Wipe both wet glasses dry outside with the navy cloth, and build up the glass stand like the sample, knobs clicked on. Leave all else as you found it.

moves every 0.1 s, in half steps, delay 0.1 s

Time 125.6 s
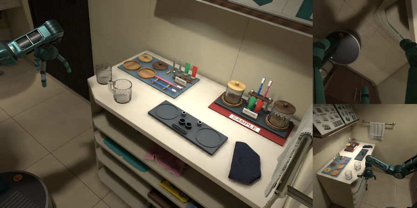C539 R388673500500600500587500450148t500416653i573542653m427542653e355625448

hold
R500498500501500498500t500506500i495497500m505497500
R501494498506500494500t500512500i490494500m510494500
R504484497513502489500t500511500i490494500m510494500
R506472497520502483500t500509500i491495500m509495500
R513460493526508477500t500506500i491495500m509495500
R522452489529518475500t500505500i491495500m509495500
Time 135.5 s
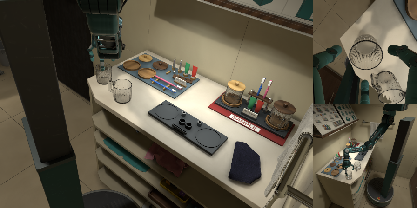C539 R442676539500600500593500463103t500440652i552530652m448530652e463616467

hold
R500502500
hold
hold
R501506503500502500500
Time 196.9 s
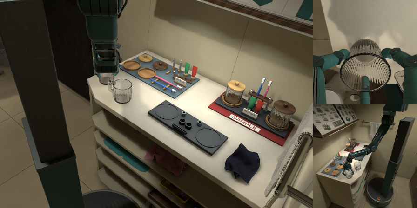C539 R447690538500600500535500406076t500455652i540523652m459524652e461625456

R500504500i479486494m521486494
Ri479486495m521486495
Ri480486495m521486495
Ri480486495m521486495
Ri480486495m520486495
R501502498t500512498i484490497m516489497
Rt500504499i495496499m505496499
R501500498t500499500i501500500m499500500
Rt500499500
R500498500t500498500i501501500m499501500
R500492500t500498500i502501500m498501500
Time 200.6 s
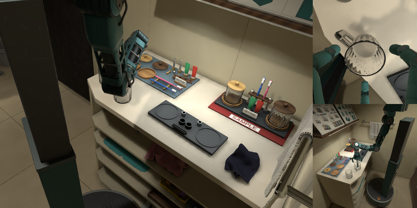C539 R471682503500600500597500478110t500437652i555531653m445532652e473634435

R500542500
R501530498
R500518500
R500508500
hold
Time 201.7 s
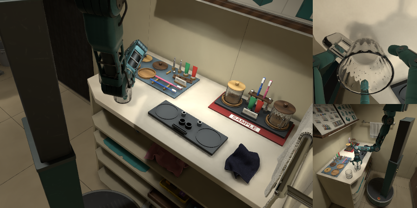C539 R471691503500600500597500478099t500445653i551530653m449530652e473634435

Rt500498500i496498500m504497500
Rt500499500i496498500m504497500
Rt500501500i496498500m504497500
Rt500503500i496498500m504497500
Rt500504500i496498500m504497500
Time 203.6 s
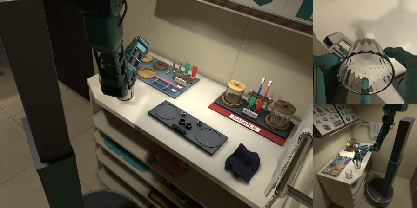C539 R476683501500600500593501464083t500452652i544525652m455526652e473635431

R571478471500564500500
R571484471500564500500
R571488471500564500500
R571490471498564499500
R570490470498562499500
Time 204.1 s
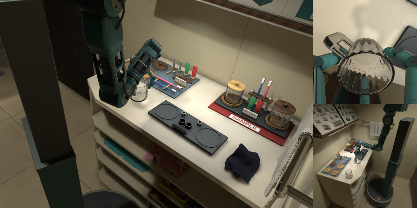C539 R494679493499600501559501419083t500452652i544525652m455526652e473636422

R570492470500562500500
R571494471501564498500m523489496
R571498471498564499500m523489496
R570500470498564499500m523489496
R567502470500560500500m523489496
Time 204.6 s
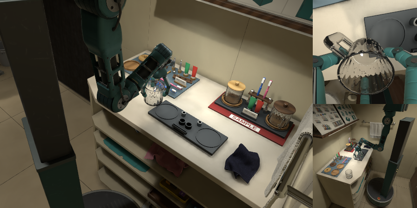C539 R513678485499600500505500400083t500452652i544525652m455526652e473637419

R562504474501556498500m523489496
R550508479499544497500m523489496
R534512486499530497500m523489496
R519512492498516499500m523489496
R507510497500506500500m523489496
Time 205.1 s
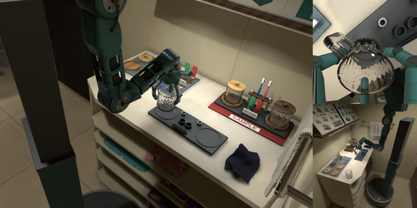C539 R526680480499600501465501406083t500452652i544525652m455526652e473637418

R500504500m523489496
R498502499m523489496
Rm523489496
Rm523489496
Rm523490496
R500500500m523490496
R498502499499500497500m523490496
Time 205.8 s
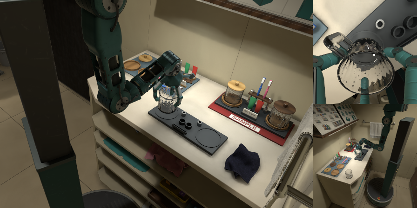C539 R526682479499600501464501407083t500452652i544525652m455526652e473637418

R498506499m523490496
R498508499m523490496
R498508499m523490496
R500508500m523490496
R500508500m523490496
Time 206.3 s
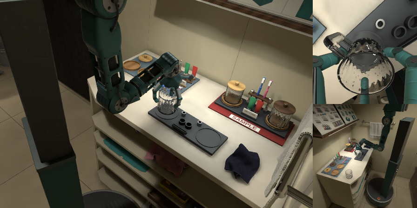C539 R526684479500600500464501407083t500452652i544525652m455526652e472637417

R500508500m524490496
R500508500m524490496
R500508500m524490496
R500508500m524490496
R498506499m524490496
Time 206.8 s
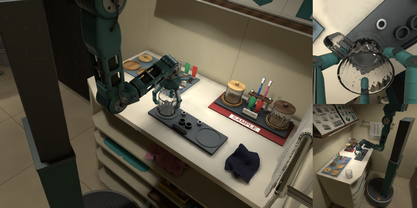C539 R526686479500600500464501407083t500452652i544525652m455526652e472637417

Rm524491496
R498502499m524491496
Rm524491496
Rm524491496
Rm524491496
Rt500508499i488493499m512495499
Rt500501500i500500501m500500501
Rt500499500i501500500m499500500
R501500498t500498500i501501500m499501500
R501494498t500498500i501501500m499501500
R500482500t500498500i502501500m498501500
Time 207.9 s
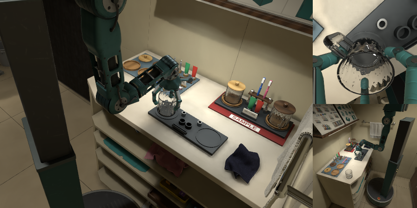C539 R526687479500600500464500407088t500450652i546526653m453527652e472637417

R500466500t500490500i506504500m493504500
R500446500t500491500i505503500m494503500
R500444500t500494500m497502500
R502456501
R500476500m501499500
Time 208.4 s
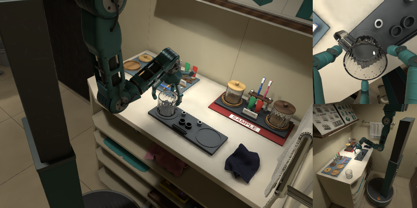C539 R526676479501600501464501407102t500441653i551529653m448530653e473637419

R500490500
hold
hold
hold
R505498496t500505500i496497500m505497500
R511494490500502500500t500511500i491495500m509495500
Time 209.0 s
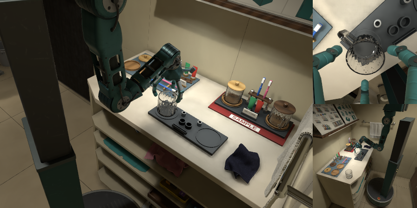C539 R526674479500600501464501407101t500441653i551529653m449530653e474636419

R527488474500504500500t500511500i490494500m510494500
R546484458499506502500t500508500i490494500m510494500
R568480438500514500500t500504500i496498500m504498500
R581480423500520500500t500504500i496498500m504498500
R588482415500526500500i496498499m503498499
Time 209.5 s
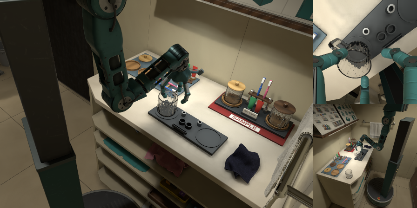C539 R537670469500600501457501410076t500453653i540523653m460523653e478636419

R591486415498530499500t500508499i489494498m511494498
R588490415498532499500t500503499i497498499m503498499
R588492415497534501500t500499500i502501501m499501501
R590494416498536499500t500497500i505503501
R589496418498536499500m497502501
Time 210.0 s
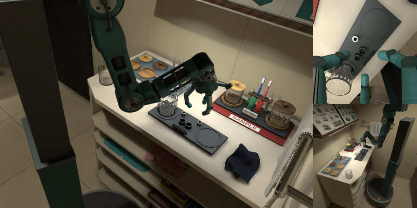C539 R560667446499600500434500425066t500457652i535520652m465520652e491634418

R587498417498538499500
R587500417498540499500
R587506417498540499500
R586510419498540499500
R585516420498540499500
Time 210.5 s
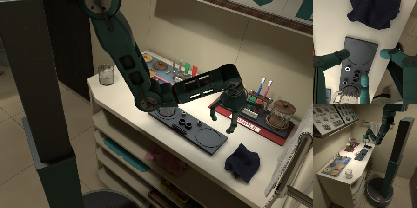C539 R583668424499600500412499452070t500456652i537522652m463522653e506628413

R584520422499540497500
R570526435499534497500
R553530450498526499500
R532530470498516499500
R515524486499508497500
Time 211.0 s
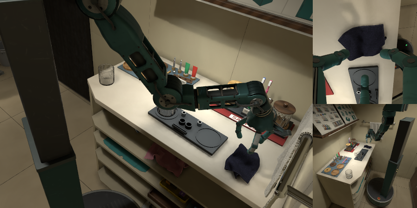C539 R601674407499600500402499480070t500456652i537522652m463522653e519620408

R504516498
R502508501
R502504501500500500500
hold
hold
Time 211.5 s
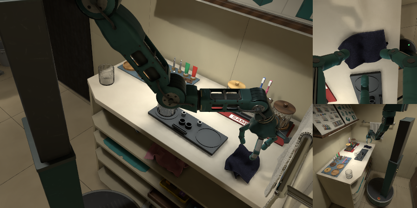C539 R602677406500600500402500483070t500456652i537522652m463522653e519619408

hold
R498506508
R499516513
R500534516
R502548515501500498500
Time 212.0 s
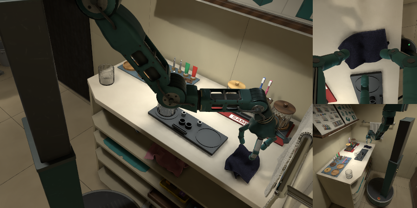C539 R602679408500600500402500483070t500456652i537522652m463522653e519619409

R500558512
R500560507
R501558503
R500554500
R501546498
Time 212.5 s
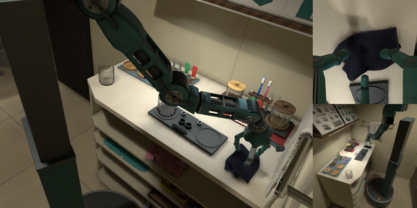C539 R602694410500600500402500483070t500456652i537522652m463522653e523616410

R500538500
R500524500e519478500
R500514500
R500506500
R498506499t500500501
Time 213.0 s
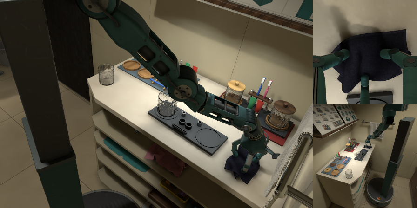C539 R602701410500600500402500483070t500457652i538522652m463522653e527612409

hold
hold
Rt500503500i498499500m502499500
Rt500505500i496498500m504497500
Rt500505500
Rt500505500i496498500m504497500
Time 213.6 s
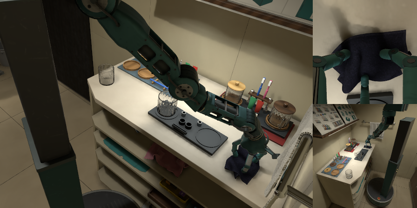C539 R603701410501600501402501483066t500460653i536521652m464521652e528611409

Rt500505500i496498500m504498500
Rt500505500i496498500m504498500
Rt500505500i496498500m504498500
Rt500505500i496498500m504498500
Rt500505500i496498500m504498500
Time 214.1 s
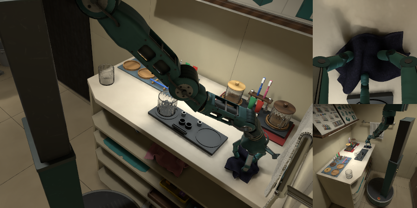C539 R603701410501600501402501483055t500466653i532519652m468518652e528611409

Rt500505500i496498500m504498500
Rt500505500m504498500
Rt500505500i497498500m504498500
Rt500505500i497498500m504498500
Rt500505500m504498500
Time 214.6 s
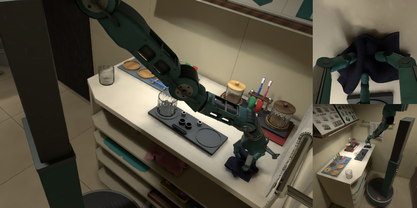C539 R603701410501600501402501483042t500474653i527516652m474515652e528611409

Rt500505500i497498501m504498500
Rt500505500i497498501m504498500
Rt500505500i497498500m504498500
Rt500505500i496498500m504498500
Rt500505500i496498500m504498500
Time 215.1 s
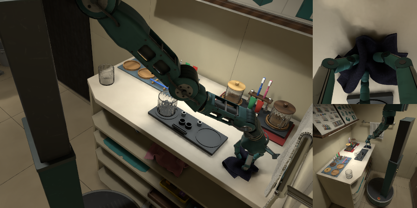C539 R603701410501600500402501483030t500482652i524514652m478512652e528611409

Rt500505500i496498500m504498500
Rt500505500i496498500m504498500
Rt500505500i496498500m504498500
Rt500505500i496498500m504498500
Rt500505500i496498500m504498500
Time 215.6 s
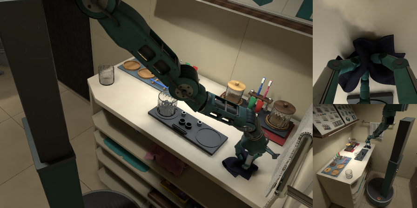C539 R603701410501600500402501483018t500489652i519511652m483510652e528611409

Rt500505500i496498500m504498500
Rt500505500i496498500m504498500
Rt500506500i496498500m505497500
R496506500499500502500t500501500i495497500
Rt500500499m502499499
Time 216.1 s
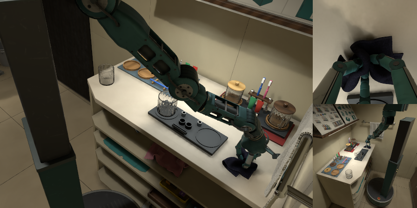C539 R603701410501600501402501483011t500493654i516509653m485508654e527612409

Ri494496499
Rt500504498i497498498m504498498
Rt500515492i483490490m518490490
Rt500526484i471483478m531482478
Rt500533476i463478467m538478466
R496504502
R496494502m537479467
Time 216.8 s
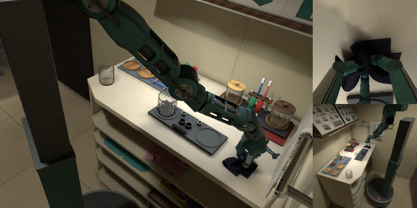C539 R603701410501600500402501483006t500494653i512507652m488507652e527612409

R497478501
R500446500
R500414500
R497390501
R497376501
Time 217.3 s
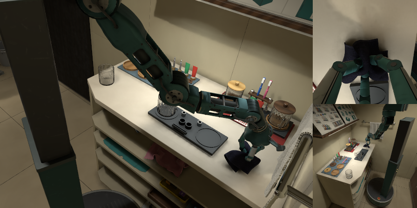C539 R602685410501600500402501483006t500494653i512507652m488507652e519619410

R494374506500498500500
R491380515499494502500
R468414546501482503500
R445450579501470503500
R428478601498464503500
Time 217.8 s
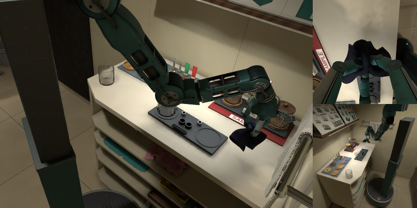C539 R596660418501600500404501472006t500494653i512507652m488507652e515622413

R424484606498462503500
R424488606498460503500
R425490605500460504500
R427492603501460503500
R427492603501462503500
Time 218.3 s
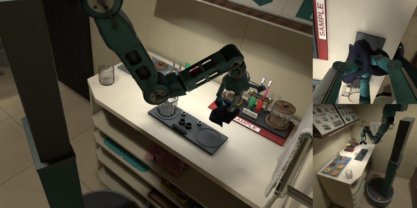C539 R577656446499600498420498441006t500494653i512507652m488507652e505627422

R425494602498462503500
R424494604498460503500t500532477
R426494605499460502500
R427494603501462503500
R428496601499462502500
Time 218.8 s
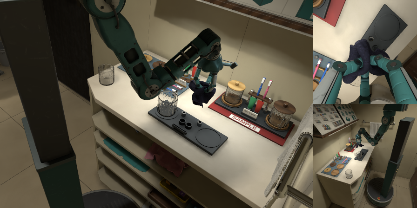C539 R559655470499600496442496419005t500494653i512507652m488507652e499629429

R428496601499462502500
R427498603499462502500
R424500604501462503500
R425500602499462502500
R428504601499462502500
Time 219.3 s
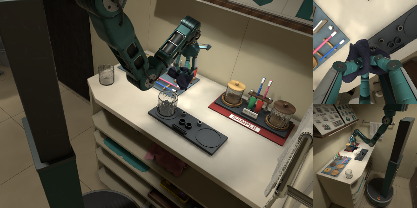C539 R538654499500600494476494403005t500494653i511507652m488507652e494626442

R433520593499464502500
R442542577501470503500
R465562547502482501500
R488572516
R501558498
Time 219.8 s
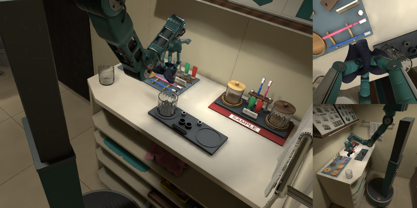C539 R526666516500600493497493400005t500494653i511507652m489507652e491625449

R503536495
R503520499
R500512500
R500506500
hold
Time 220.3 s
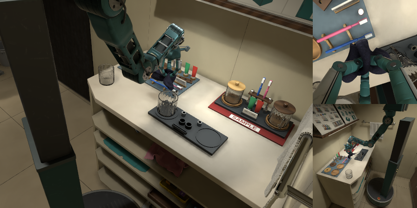C539 R526672515500600494497494400005t500494653i511507652m489507652e490626447

hold
hold
hold
hold
hold
R489500496498496499500
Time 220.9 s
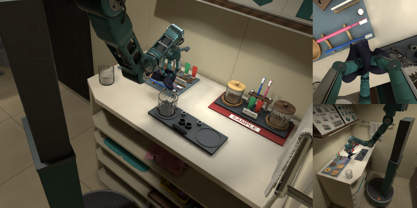C539 R526672515500600494497494400005t500494653i511507652m489507652e490626447

R478502489497490501500
R471514475496476500500
R471526464491466495500
R488538462482474480500m536479468
R511540469476486462500
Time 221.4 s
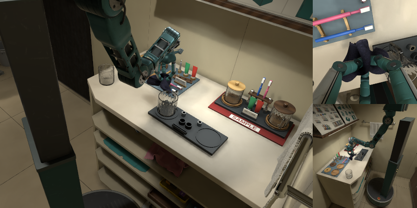C539 R521677508508599487515486402005t500494653i511507652m489507652e486629443

R524534472475500452500
R524528472479506450500
R519518469483508455500
R515512467487506460500
R511506467491506472500
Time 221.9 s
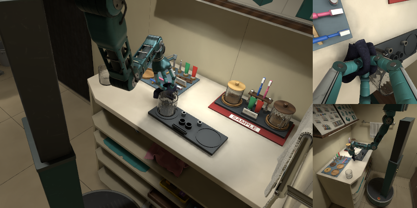C539 R527683500544584469501465406005t500494653i511507652m489507652e478631440

R503504472495504481500
R502500480
R498500487498498496500
R492500493499490502500
R483500497502482508500
